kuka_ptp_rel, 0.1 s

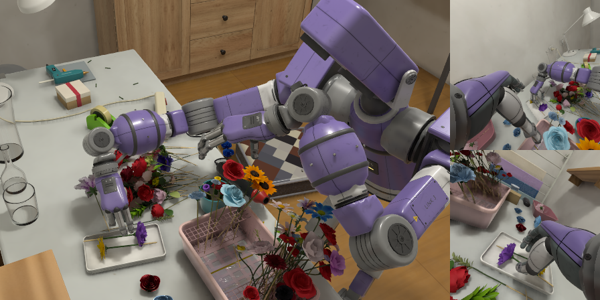R joints 82 46 -24 52 93 -88 -70, 575 -362 765, -5 19 -98, 49 86 14, 33, tips 15 23 125, 24 71 126, 7 71 125, -10 40 66. L joints 117 7 -54 114 61 -88 56, 425 -161 1051, 0 -30 -95, -73 66 -20, 96, tips 15 12 123, 21 -106 124, 4 -106 125, -13 -107 122. Torso joints 302. Base. Camera 1058 392 1737, -58 -52 -63, -70 71 6

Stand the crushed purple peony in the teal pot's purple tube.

R: GRIP(20.4)
R: SET_middle({middle_x 0.0, middle_y 2.8, middle_z -0.8})
